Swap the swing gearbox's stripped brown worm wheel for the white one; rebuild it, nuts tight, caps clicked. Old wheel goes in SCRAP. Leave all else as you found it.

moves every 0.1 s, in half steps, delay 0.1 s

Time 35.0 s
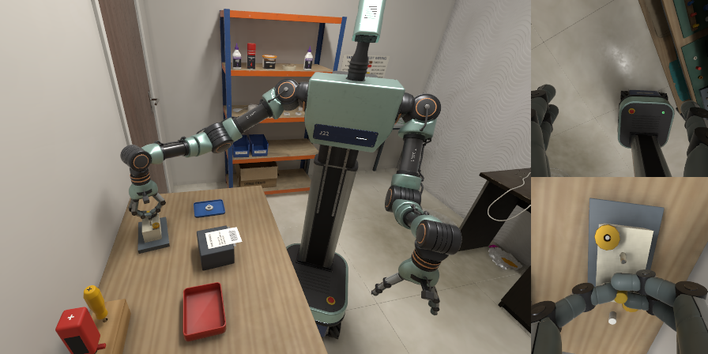C531 R400656438500600500415500448000t500489630i512501628m488510632e457600494 L603659363500600500404500528126t500575645i512426647m488426647e624626435

R511476504
R526476505
R550486509
R576500514
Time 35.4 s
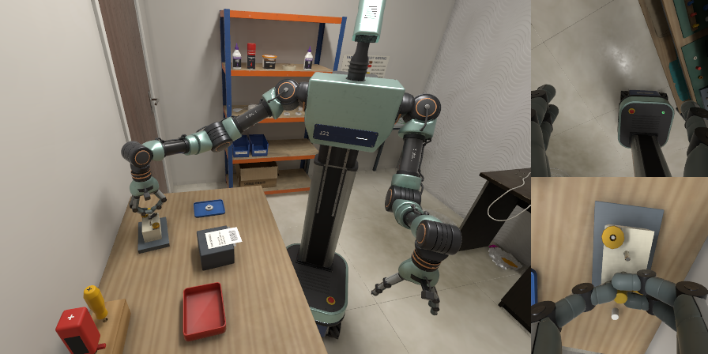C531 R404652438500600500415500448000t500489630i512501628m488510632e456601500 L603659363500600500404500528126t500575645i512426647m488426647e624626435

R594518517m500490495
R598530518t500507496i500499499m500489494
R594540517t500508495i500498498m500488493
R588548515t500509494i500497498
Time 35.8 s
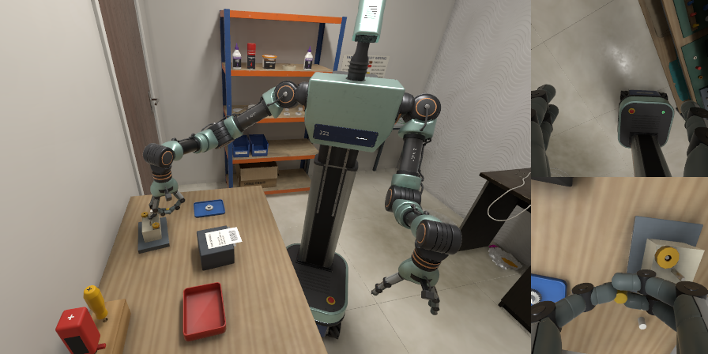C531 R422656442499600500415500447000t500489630i512501628m488510632e458605514 L603659363500600500404500528126t500575645i512426647m488426647e624626435

R586554514t500508495i500499499
R582558514t500505497i500502501m500491495
R567552514
R552544510
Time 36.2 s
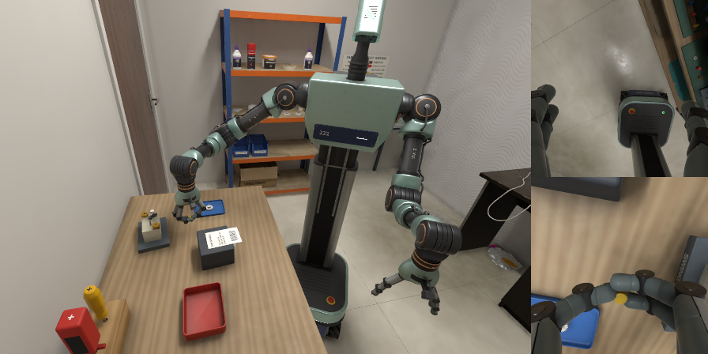C531 R439668444500600500415500448000t500489630i512501627m488510632e463611521 L603659363500600500404500528126t500575645i512426647m488426647e624626435

R538536507
R526530505
R514526503
R508528503
